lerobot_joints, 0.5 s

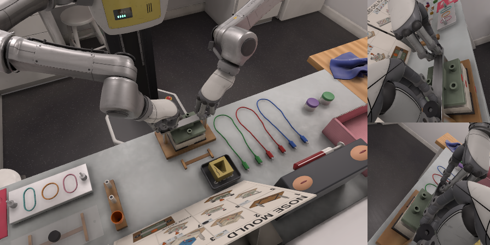R joints 89 55 -88 107 119 -44 -37, 592 -72 113, -3 0 -100, -5 100 0, 21, tips 15 31 134, 26 68 135, 6 69 135, -10 44 63. L joints 90 61 -97 122 74 -33 25, 590 79 113, 0 1 -100, -45 89 1, 22, tips 15 -31 134, 26 -69 136, 7 -69 135, -11 -44 63. Torso joints 675. Base. Camera 1002 -201 716, -53 26 -81, 42 91 1
{"right_j1.pos": 89.2, "right_j2.pos": 55.4, "right_j3.pos": -88.1, "right_j4.pos": 106.9, "right_j5.pos": 119.3, "right_j6.pos": -43.9, "right_j7.pos": -36.6, "right_grip.pos": 21, "right_thumb_x.pos": 15.3, "right_thumb_y.pos": 30.7, "right_thumb_z.pos": 133.9, "right_index_x.pos": 26.2, "right_index_y.pos": 67.7, "right_index_z.pos": 135.1, "right_middle_x.pos": 6.3, "right_middle_y.pos": 68.9, "right_middle_z.pos": 135.0, "right_ring_x.pos": -10.5, "right_ring_y.pos": 44.1, "right_ring_z.pos": 63.2, "left_j1.pos": 90.0, "left_j2.pos": 60.8, "left_j3.pos": -97.0, "left_j4.pos": 121.6, "left_j5.pos": 73.7, "left_j6.pos": -32.6, "left_j7.pos": 25.2, "left_grip.pos": 21, "left_thumb_x.pos": 15.4, "left_thumb_y.pos": -31.1, "left_thumb_z.pos": 134.1, "left_index_x.pos": 26.1, "left_index_y.pos": -68.6, "left_index_z.pos": 135.7, "left_middle_x.pos": 7.1, "left_middle_y.pos": -69.3, "left_middle_z.pos": 134.9, "left_ring_x.pos": -10.6, "left_ring_y.pos": -44.4, "left_ring_z.pos": 63.0, "t1.pos": 674.8, "forward.pos": 0.0, "left.pos": 0.0, "turn_left.pos": 0.0}

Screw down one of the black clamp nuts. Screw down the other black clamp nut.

{"right_j1.pos": 89.6, "right_j2.pos": 60.6, "right_j3.pos": -98.5, "right_j4.pos": 122.7, "right_j5.pos": 63.3, "right_j6.pos": -32.5, "right_j7.pos": 40.7, "right_grip.pos": 6, "right_thumb_x.pos": 15.3, "right_thumb_y.pos": 43.5, "right_thumb_z.pos": 130.7, "right_index_x.pos": 24.8, "right_index_y.pos": 60.9, "right_index_z.pos": 133.1, "right_middle_x.pos": 6.0, "right_middle_y.pos": 61.4, "right_middle_z.pos": 132.1, "right_ring_x.pos": -11.5, "right_ring_y.pos": 46.6, "right_ring_z.pos": 60.2, "left_j1.pos": 85.4, "left_j2.pos": 55.2, "left_j3.pos": -82.4, "left_j4.pos": 105.8, "left_j5.pos": 118.9, "left_j6.pos": -50.1, "left_j7.pos": -43.8, "left_grip.pos": 6, "left_thumb_x.pos": 16.3, "left_thumb_y.pos": -44.9, "left_thumb_z.pos": 130.1, "left_index_x.pos": 24.8, "left_index_y.pos": -60.6, "left_index_z.pos": 133.6, "left_middle_x.pos": 6.1, "left_middle_y.pos": -62.3, "left_middle_z.pos": 131.9, "left_ring_x.pos": -10.7, "left_ring_y.pos": -46.9, "left_ring_z.pos": 60.4, "t1.pos": 674.6, "forward.pos": -0.1, "left.pos": -0.1, "turn_left.pos": 0.0}
